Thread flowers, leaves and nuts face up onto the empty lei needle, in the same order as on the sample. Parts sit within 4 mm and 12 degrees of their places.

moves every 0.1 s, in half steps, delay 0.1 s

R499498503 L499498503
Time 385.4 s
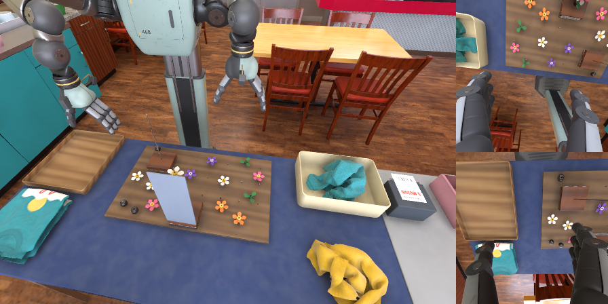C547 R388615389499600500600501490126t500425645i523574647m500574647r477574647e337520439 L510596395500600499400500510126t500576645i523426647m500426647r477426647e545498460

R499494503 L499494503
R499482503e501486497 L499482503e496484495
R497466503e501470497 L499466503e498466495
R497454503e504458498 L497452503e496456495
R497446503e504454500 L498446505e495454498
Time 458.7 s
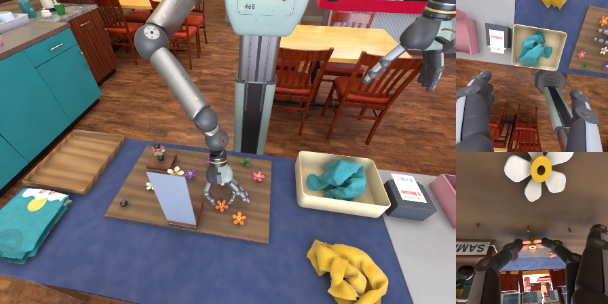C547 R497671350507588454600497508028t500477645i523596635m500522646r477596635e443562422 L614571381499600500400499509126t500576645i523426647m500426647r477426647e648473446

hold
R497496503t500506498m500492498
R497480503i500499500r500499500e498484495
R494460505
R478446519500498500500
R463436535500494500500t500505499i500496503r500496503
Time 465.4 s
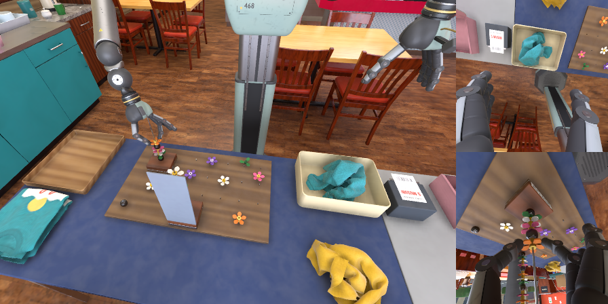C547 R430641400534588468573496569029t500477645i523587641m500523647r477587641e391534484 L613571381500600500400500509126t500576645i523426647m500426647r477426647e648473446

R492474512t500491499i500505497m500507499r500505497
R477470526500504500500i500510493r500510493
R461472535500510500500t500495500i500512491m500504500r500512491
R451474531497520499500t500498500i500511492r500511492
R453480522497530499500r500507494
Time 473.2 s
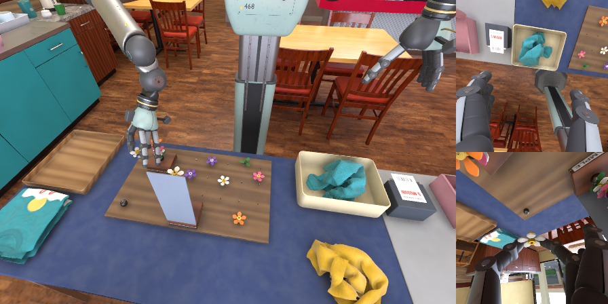C547 R428623368469583453579496439026t500477645i523587641m500521646r477587641e403534449 L613571381499600500400500509126t500576645i523426647m500426647r477426647e648473446

R500430520500464500500
R501446526500464500500
R500458533500466500500
R500468539500466500500t500503499m500496499
R502476543500464500500m500495499r500501499
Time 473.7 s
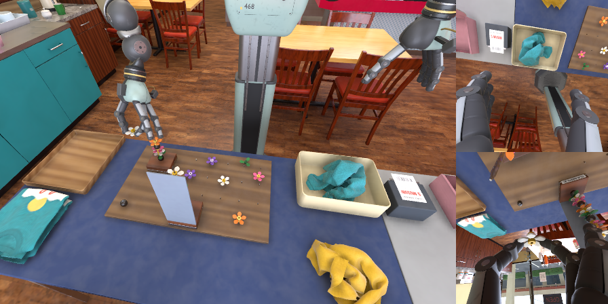C547 R428607374486583446595496469026t500477645i523587641m500521646r477587641e394528469 L613571381499600500400500509126t500576645i523426647m500426647r477426647e648473446

R504484547500464500500t500504499m500494499
R504488551500466500500
R504488553500464500500i500501499m500495499
R504488551500464500500m500494499r500501499
R504490551500464500500m500494498
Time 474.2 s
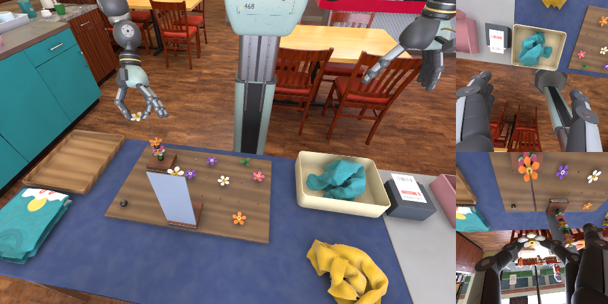C547 R430603387505583444600496503026t500477645i523587640m500521647r477587640e390530491 L613571381500600500400500509126t500576645i523426647m500426647r477426647e648473446

R503492549500464500500t500505498i500499500m500493498r500500501
R505494544502466499500r500499501
R507494534502468499500i500499501
R510498517500476500500r500500499
R511504495500488500500t500503500i500501500m500495499r500501499
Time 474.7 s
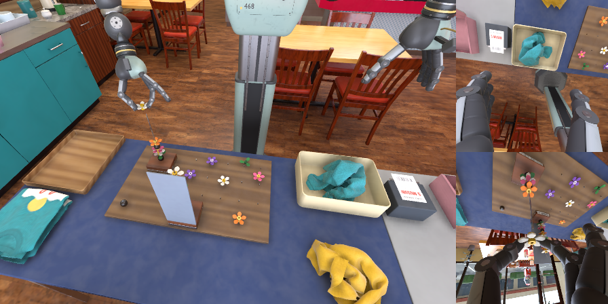C547 R431601399523583448594495534025t500478644i523587640m500521647r477587641e390532506 L613570381500600500400500509126t500576645i523426647m500426647r477426647e648473446

R509506487i500502499r500502499
Rr500502499
Rt500504499i500502498r500502499
R502498504
hold
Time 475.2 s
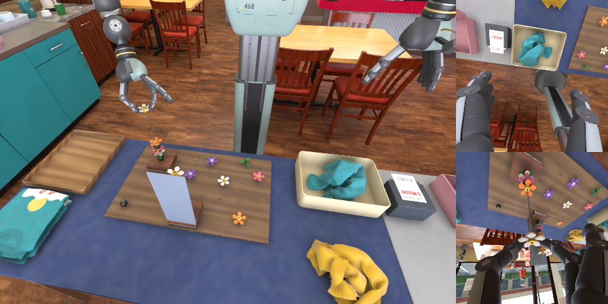C547 R433602397525583449593495537026t500477645i523589639m500521647r477589639e390532504 L613571381500600500400500509126t500576645i523426647m500426647r477426647e648473446

hold
hold
hold
hold
hold
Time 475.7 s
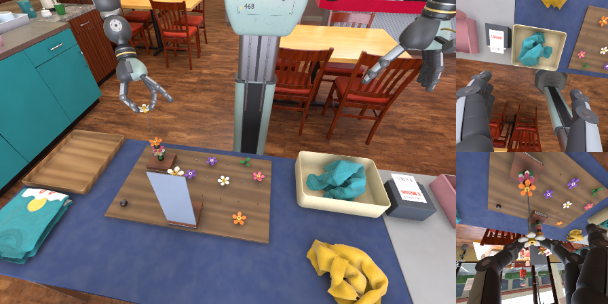C547 R433602397524583449593495537026t500478645i523590638m500521647r477590639e390532503 L613571381500600500400500509126t500576645i523426647m500426647r477426647e648473446

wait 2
R502504504
R500512504
R499516503
R501514502
R502518504500502500500
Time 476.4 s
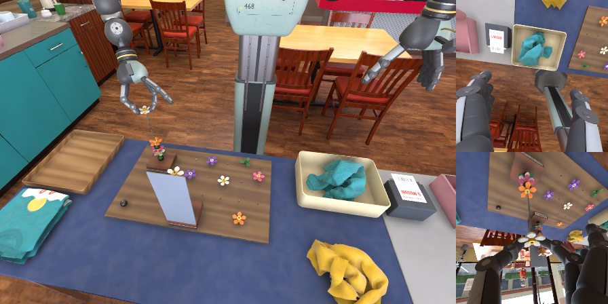C547 R432605397524583449593495537026t500478645i523590638m500521647r477590639e390532504 L613571381500600500400500509126t500576645i523426647m500426647r477426647e648473446

R502526504
R502548504501506502500
R501566502500510500500
R501578502498512501500
R502582504498512501500
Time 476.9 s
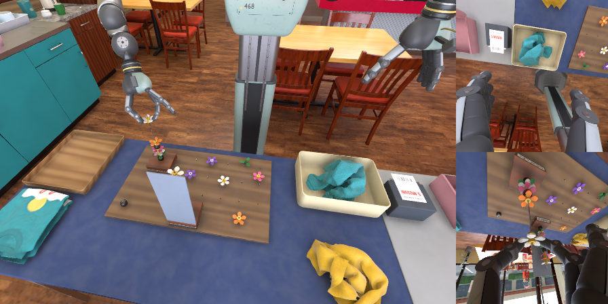C547 R433616397522583449594495533026t500478645i523590638m500521647r477590639e390532501 L613571381500600500400500509126t500576645i523426647m500426647r477426647e648473446

R502576505500510500500
R500562504500508500500
R500542504m500493498
R502526504500502500500i500499501r500499501
R502512504t500504499i500498502r500498501
